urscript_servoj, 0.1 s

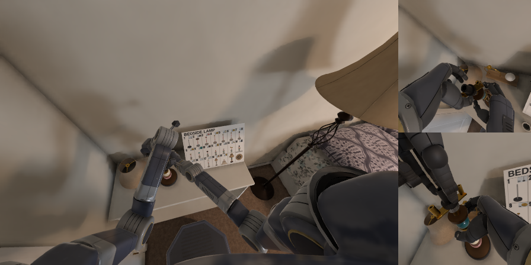R joints -24 6 -8 74 18 -18 48, 490 104 222, 14 81 -58, 99 -17 0, 58, tips 15 10 125, 24 83 125, 7 83 126, -10 41 66, -22 39 60. L joints -22 26 -9 90 -34 -106 69, 492 109 326, 0 0 -100, -62 -78 0, 45, tips 15 -17 124, 23 -76 125, 6 -77 125, -10 -40 66, -21 -39 60. Torso joints 786. Base. Camera 109 -18 902, 62 -15 -77, -23 -97 0
servoj([-0.4217, 0.1014, -0.1319, 1.2884, 0.3177, -0.3127, 0.8315]) # right
rq_move(102) # right
set_thumb([0.015, 0.010, 0.125]) # right
set_index([0.024, 0.083, 0.125]) # right
set_middle([0.007, 0.083, 0.126]) # right
set_ring([-0.010, 0.041, 0.066]) # right
set_little([-0.022, 0.039, 0.060]) # right
servoj([-0.3868, 0.4464, -0.1559, 1.5753, -0.5983, -1.8532, 1.2109]) # left
rq_move(135) # left
set_thumb([0.015, -0.017, 0.124]) # left
set_index([0.023, -0.076, 0.125]) # left
set_middle([0.006, -0.077, 0.125]) # left
set_ring([-0.010, -0.040, 0.066]) # left
set_little([-0.021, -0.039, 0.060]) # left
set_torso([0.786])
set_base([0.000, 0.000, 0.0000])

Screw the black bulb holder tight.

servoj([-0.4207, 0.1020, -0.1318, 1.2877, 0.3205, -0.3133, 0.8288]) # right
set_thumb([0.014, 0.010, 0.125]) # right
set_middle([0.007, 0.082, 0.126]) # right
set_little([-0.021, 0.039, 0.059]) # right
servoj([-0.3852, 0.4231, -0.1547, 1.5490, -0.5943, -1.8092, 1.2327]) # left
rq_move(136) # left
set_index([0.024, -0.076, 0.125]) # left
set_ring([-0.010, -0.041, 0.066]) # left
set_little([-0.021, -0.039, 0.059]) # left
set_base([0.000, 0.000, -0.0001])
